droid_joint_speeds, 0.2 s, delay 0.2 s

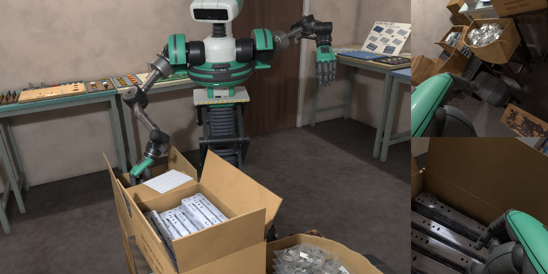R joints 45 44 -56 80 18 -76 108, 578 -354 775, 19 8 -98, 39 -92 0, 9, tips 15 30 124, 15 63 125, 6 44 75, -10 40 66, -21 39 59. L joints 71 128 -54 134 112 -56 1, 321 398 1109, -1 0 -100, -98 17 1, 96, tips 15 12 123, 21 -106 124, 4 -106 125, -13 -107 122, -28 -104 102. Torso joints 281. Base. Camera 1707 -121 1483, -92 2 -40, 4 100 -5

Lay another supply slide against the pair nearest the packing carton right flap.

[-0.05, -0.14, -0.02, -0.27, -0.07, 0.19, 0.01, 0.91, 0.000, 0.000, 0.000, 0.000, 0.000, 0.000, 0.000, 0.000, 0.000, 0.000, 0.000, 0.000, 0.000, 0.000, 0.000, 0.01, 0.01, -0.01, 0.00, 0.01, 0.00, -0.01, 0.00, 0.000, 0.000, 0.000, 0.000, 0.000, 0.000, 0.000, 0.000, 0.000, 0.000, 0.000, 0.000, 0.000, 0.000, 0.000, 0.000, 0.000, 0.000, 0.00]
